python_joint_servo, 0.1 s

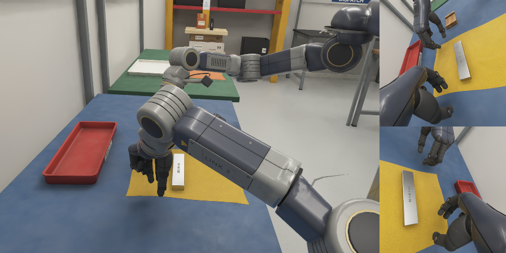R joints 32 72 -74 75 78 -65 -18, 582 -78 901, -1 -1 -100, 57 82 -1, 36, tips 15 21 124, 24 72 125, 6 73 125, -10 40 66, -21 39 59. L joints 37 65 -63 74 82 -79 -40, 561 131 903, -1 0 -100, -37 93 0, 35, tips 15 -22 124, 24 -72 126, 6 -72 125, -10 -40 66, -21 -39 60. Torso joints 529. Base. Camera 490 661 1279, 2 -91 -41, -100 -4 5
right.servo_j([0.558, 1.251, -1.285, 1.315, 1.369, -1.142, -0.311])
right.gripper.move(0.036)
right.move_thumb(0.015, 0.021, 0.124)
right.move_index(0.024, 0.072, 0.125)
right.move_middle(0.006, 0.073, 0.125)
right.move_ring(-0.010, 0.040, 0.066)
right.move_little(-0.021, 0.039, 0.059)
left.servo_j([0.642, 1.139, -1.094, 1.298, 1.427, -1.371, -0.704])
left.gripper.move(0.035)
left.move_thumb(0.015, -0.022, 0.124)
left.move_index(0.024, -0.072, 0.126)
left.move_middle(0.006, -0.072, 0.125)
left.move_ring(-0.010, -0.040, 0.066)
left.move_little(-0.021, -0.039, 0.060)
torso.move(0.529)
base.move(0.000, 0.000, 0.000)

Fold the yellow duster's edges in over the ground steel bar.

right.servo_j([0.495, 1.274, -1.204, 1.062, 1.591, -1.275, -0.821])
right.move_thumb(0.014, 0.021, 0.124)
right.move_middle(0.006, 0.072, 0.125)
right.move_ring(-0.010, 0.041, 0.066)
left.servo_j([0.508, 1.199, -1.062, 1.073, 1.494, -1.380, -0.887])
